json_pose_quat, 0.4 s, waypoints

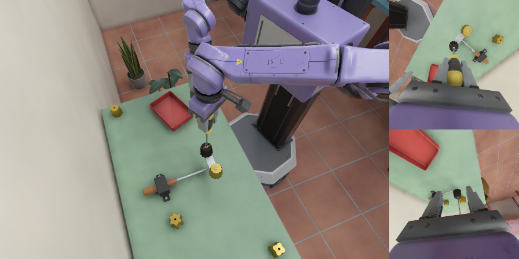R 408 -44 206, 22 36 -91, -85 52 0, 56. L 492 95 258, 2 1 -100, 97 25 2, 28. Base. Camera 713 376 823, -27 -43 -86, -81 58 -3
{"right": {"position": [0.408, -0.044, 0.206], "rotation": [0.187, -0.479, 0.851, 0.105], "gripper": 0.056}, "left": {"position": [0.492, 0.095, 0.258], "rotation": [0.003, 0.614, 0.789, 0.008], "gripper": 0.028}, "base": [0.000, 0.000, 0.000]}

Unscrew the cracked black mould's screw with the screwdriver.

{"left": {"position": [0.492, 0.094, 0.256], "rotation": [0.003, 0.184, 0.983, 0.013], "gripper": 0.000}}
